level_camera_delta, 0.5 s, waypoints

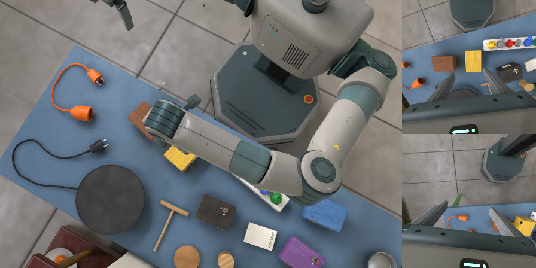R -263 949 536, 2 100 -2, 76 -3 -65, 128. L -77 970 158, 0 100 1, 81 1 -58, 88. Base. Camera 1192, 0 98 18, 100 0 0

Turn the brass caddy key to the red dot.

R559525372489560473500 L540523456512444508452 B500500500
